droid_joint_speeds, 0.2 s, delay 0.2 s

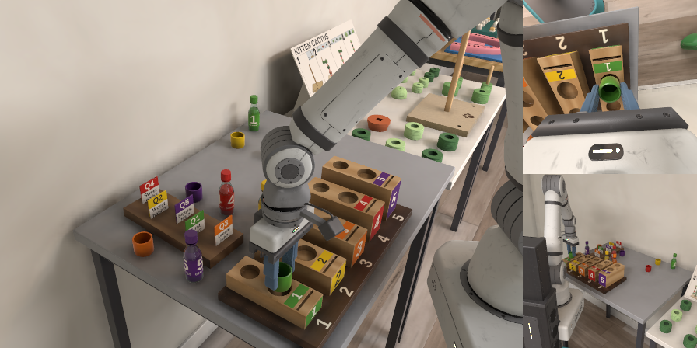R joints -7 15 125 0 40 41, 467 52 863, 1 0 -100, 55 83 1, 38. Torso joints 399. Base. Camera 471 610 1417, 5 -84 -54, -100 -6 1

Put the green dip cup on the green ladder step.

[-0.01, 0.05, 0.02, 0.00, -0.08, 0.01, 0.67, 0.000, 0.000, 0.000, 0.00]
